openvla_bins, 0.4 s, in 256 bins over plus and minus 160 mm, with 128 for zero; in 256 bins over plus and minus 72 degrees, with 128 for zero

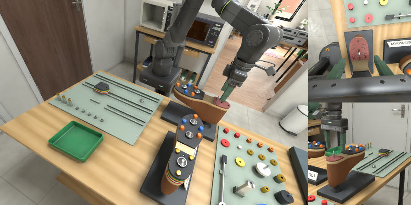R 293 -39 582, -17 73 66, -42 56 -72, 72. Base. Camera 541, 15 -73 -66

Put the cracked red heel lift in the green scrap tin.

131 141 138 128 128 128 166 128 128 128
